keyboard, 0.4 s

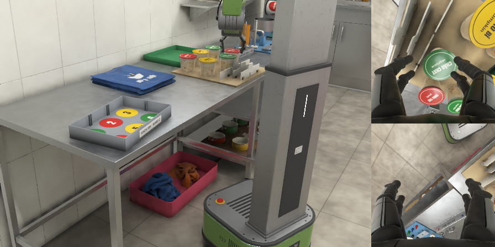R 624 401 2161, 0 100 0, -98 0 -22, 126, tips 18 -74 147, 18 74 147, -18 74 147, -18 -74 147. L 258 481 2065, 0 100 -1, -99 0 10, 81, tips 18 49 146, 18 -48 147, -18 -48 147, -18 48 147. Base. Camera 610, 1 40 91, 100 -2 0

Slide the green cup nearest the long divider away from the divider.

L> a14 f2 w14 q21 z16 thumb 0 2 0 index 0 -2 0 middle 0 -2 0 ring 0 2 0
